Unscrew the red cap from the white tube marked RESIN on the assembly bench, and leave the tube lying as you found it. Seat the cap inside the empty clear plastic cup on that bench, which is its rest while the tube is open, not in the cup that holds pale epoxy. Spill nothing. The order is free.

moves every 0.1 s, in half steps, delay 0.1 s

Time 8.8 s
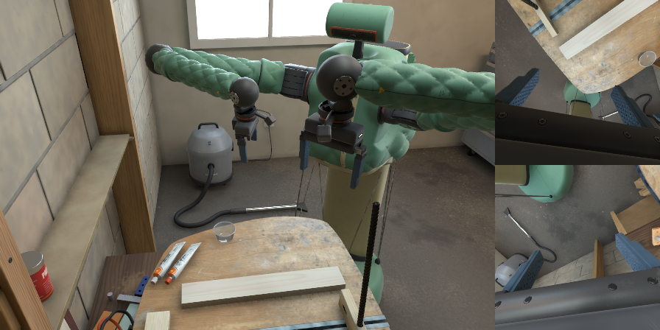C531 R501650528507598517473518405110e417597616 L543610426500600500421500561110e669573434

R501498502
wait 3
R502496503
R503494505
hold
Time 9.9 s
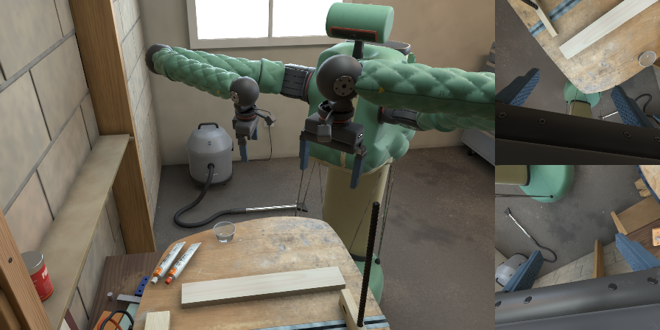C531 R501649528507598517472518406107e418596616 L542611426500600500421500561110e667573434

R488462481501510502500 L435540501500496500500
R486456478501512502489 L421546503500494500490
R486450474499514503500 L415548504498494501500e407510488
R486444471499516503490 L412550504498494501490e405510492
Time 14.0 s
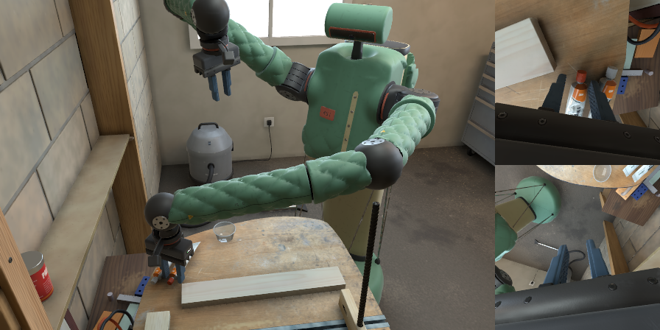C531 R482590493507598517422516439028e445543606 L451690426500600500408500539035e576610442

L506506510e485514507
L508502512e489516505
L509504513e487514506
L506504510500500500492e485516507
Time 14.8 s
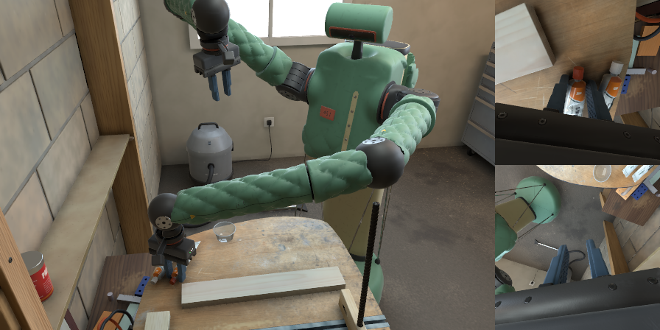C531 R482590493507598517422516439028e445543606 L452691428500600499408500539026e576608441

hold
hold
L504504502500500500492
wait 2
L504488502489500505500
L504472502475500509500
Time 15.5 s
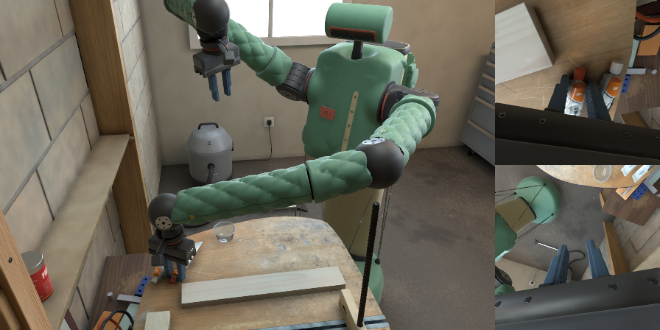C531 R482590493507598517422516439028e445543606 L452691429499600497408500539026e577607441

L505456504468500513500
L506450506466500514500
L507450507466500514500
L506454510466500514500e499452513
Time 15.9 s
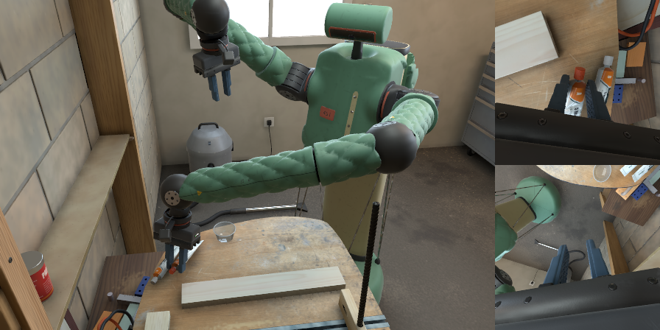C531 R483590493507598517422516439028e445542606 L453682430489595472408500539026e582594441

L508458512465500513500e495450518
L508462516467500512500e492462517
L509462518466500514500e492464517
R503500498 L510462520466500514500e488464519
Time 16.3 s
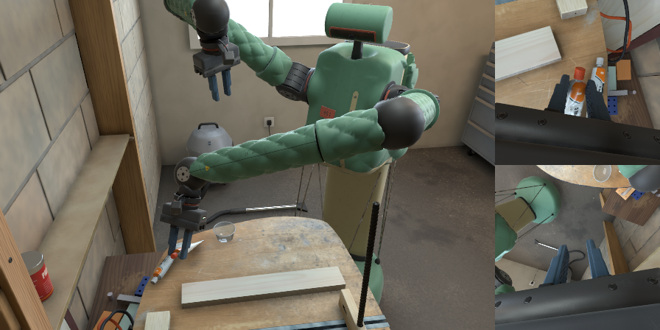C531 R482590493507598517422516439028e445543606 L454674433479583449408500539026e583581445

R499514487 L512466523466500514500e485470521
R492534472501500502500 L513468525466498514500e481476522
R483552459 L513470525467498512500e476480522
R479562449501500502500 L514474526465500513500e473482524
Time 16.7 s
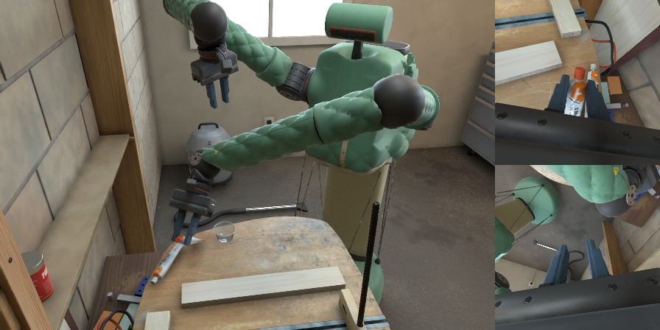C531 R480597487506598517422516439028e444545600 L456667438471565429408500538026e581572450

R477570446 L514476529466500514500e470488524
R479572445501500502500 L516476533466500514500e468498520
R478572443 L517478534465500513500e473524506
R477574441499500503500 L518482536464500514500e472534501
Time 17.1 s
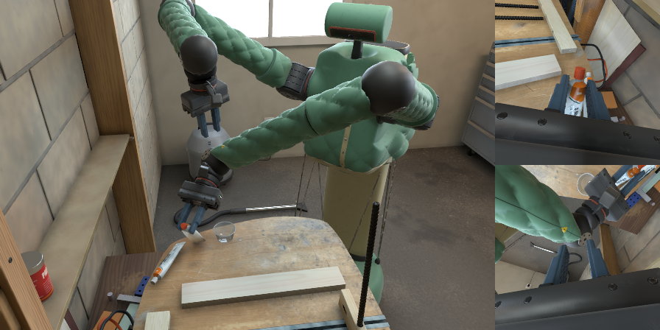C531 R474614475506598519422516440028e443552588 L459662445465541416408501539026e577569454

R477572441 L517486534466498514500
R477574441499498503500 L515490535470500512500
R474576441e508550424 L511496524481500507500
R477574441499500503500
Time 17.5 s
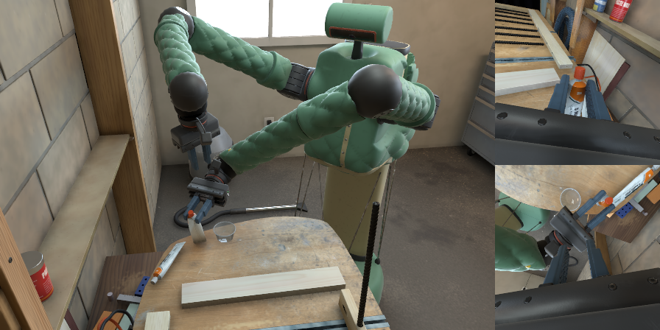C531 R468631462504598519422515439028e444561575 L462660451462518409408500538026e571570457

R480566446500500504500
R481562451
R484550460
R487534473
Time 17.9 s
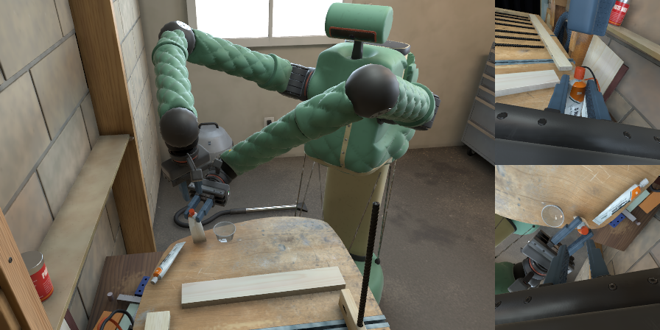C531 R463645451503598520422515439028e445569565 L462660451462518409408499538026e571571457

R495516484
hold
hold
hold
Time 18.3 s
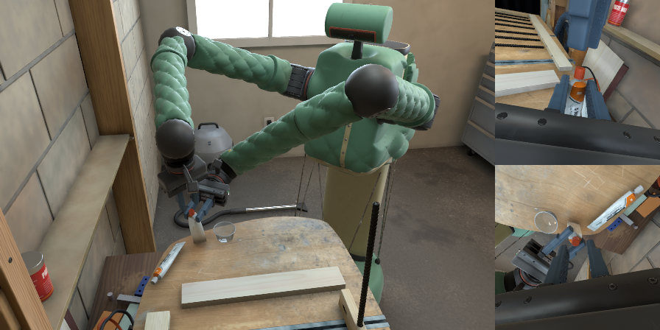C531 R462647449503598519422514439028e445571563 L462660451462517409408500538026e571571457

hold
hold
hold
R504496502
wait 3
R504512507e503512486
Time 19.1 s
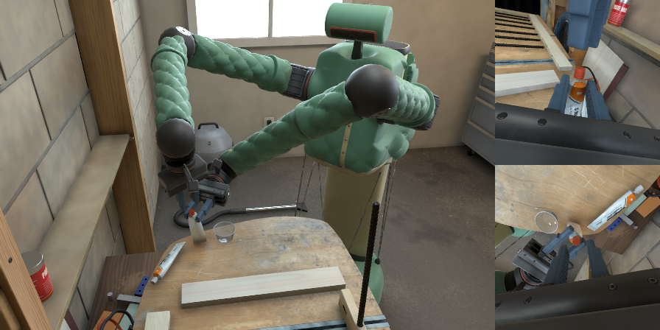C531 R462647449503598519422514439028e445571563 L462660451462517409408500538026e571571457

R506526513499500503497
R505526511
R504522510
R504520507
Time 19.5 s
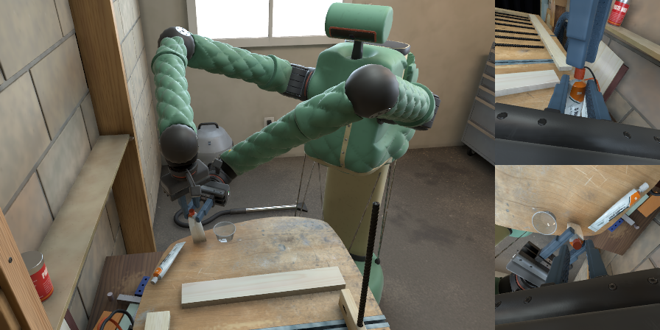C531 R462653451502598519422513439025e444572564 L462660451462517409408500538026e571571457

R503516505
hold
R503500501
R503498501500500500475
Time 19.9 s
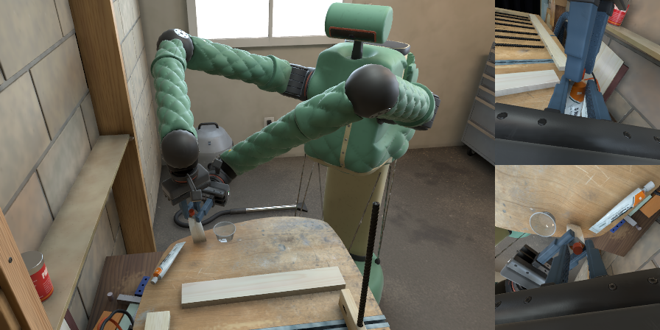C531 R462655452502598519422513439025e443573565 L462660451462517409408499538026e571571457

hold
R503496501
hold
R503496501500498500500
R503496501499488498500
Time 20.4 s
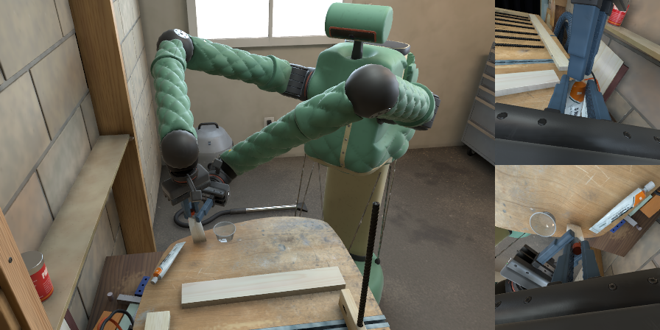C531 R462655452502598519422513439013e443573565 L462660451462517409408499538026e571571457

R503496501498478497500
R503496501500474496500
R503496501500474496500e502518485
R504496500499484498500
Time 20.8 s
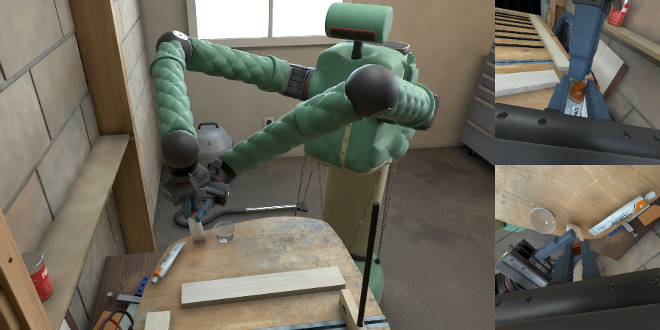C531 R462655452502598519433515427013e442575565 L462660451462517409408499538026e571571457

hold
hold
R502496499
L503504501501500497508
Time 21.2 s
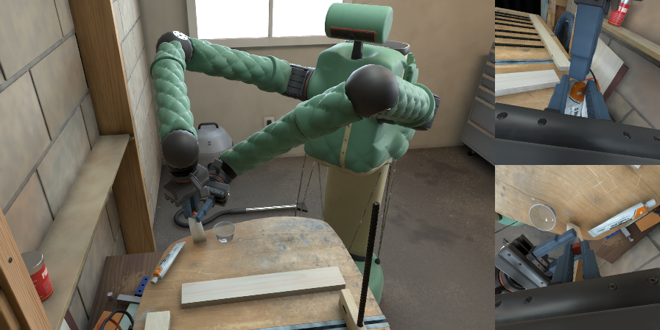C531 R462655452502598519436516425013e443574565 L462660451462517409408499538026e571571457

hold
R503496501
L503502501
hold
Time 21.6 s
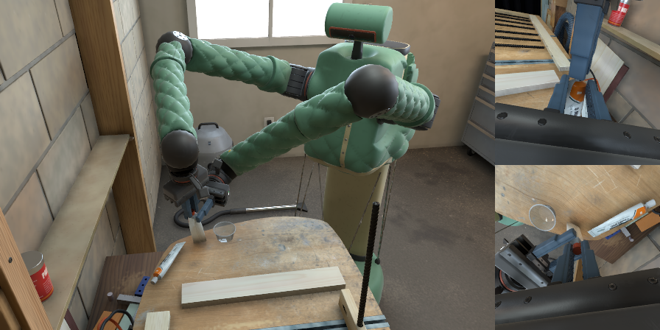C531 R462655452502598519436516425013e442575565 L462660451463517409407500538026e571571457

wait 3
L503502501503500498509
hold
L503502501502500499500
hold
